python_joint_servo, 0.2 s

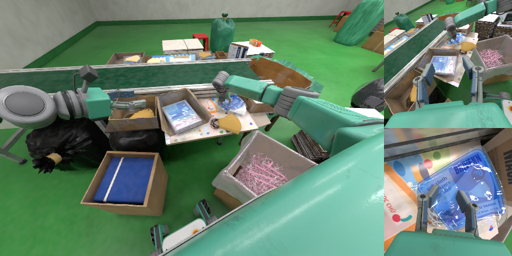R joints 60 41 112 63 43 82 69, 632 -523 686, 13 -43 -89, -74 -64 20, 40. L joints 117 32 55 118 -33 8 137, 489 -13 982, 31 -87 -37, -94 -34 0, 61. Torso joints 235. Base. Head -25 50. Camera 113 -33 1234, 58 -27 -77, -42 -91 0
right.servo_j([1.044, 0.721, 1.950, 1.092, 0.746, 1.436, 1.208])
right.gripper.move(0.040)
left.servo_j([2.039, 0.564, 0.955, 2.067, -0.571, 0.136, 2.390])
left.gripper.move(0.061)
torso.move(0.235)
base.move(0.000, 0.000, 0.000)
head.move(-0.436, 0.871)

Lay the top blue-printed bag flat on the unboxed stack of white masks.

right.servo_j([1.041, 0.745, 1.962, 1.129, 0.760, 1.431, 1.218])
left.servo_j([2.040, 0.563, 0.955, 2.068, -0.571, 0.136, 2.390])
